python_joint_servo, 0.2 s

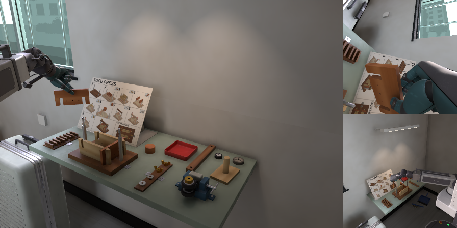R joints -39 95 53 -20 -45 -30, 622 376 288, 59 -31 -75, 46 89 0, 8, tips 17 36 122, 23 60 122, 7 57 123, -8 29 64, -18 31 56. Torso joints 701. Base. Camera 55 -609 597, 74 57 -36, 61 -79 2
arm.servo_j([-0.677, 1.660, 0.053, -0.353, -0.788, -0.531])
arm.gripper.move(0.008)
arm.move_thumb(0.017, 0.036, 0.122)
arm.move_index(0.023, 0.060, 0.122)
arm.move_middle(0.007, 0.057, 0.123)
arm.move_ring(-0.008, 0.029, 0.064)
arm.move_little(-0.018, 0.031, 0.056)
torso.move(0.701)
base.move(0.000, 0.000, 0.000)

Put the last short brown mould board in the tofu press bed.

arm.servo_j([-0.536, 1.650, 0.029, 0.097, -0.724, -1.099])
arm.gripper.move(0.000)
arm.move_thumb(0.016, 0.046, 0.118)
arm.move_index(0.023, 0.058, 0.122)
arm.move_middle(0.006, 0.049, 0.120)
arm.move_ring(-0.009, 0.029, 0.063)
arm.move_little(-0.017, 0.031, 0.057)
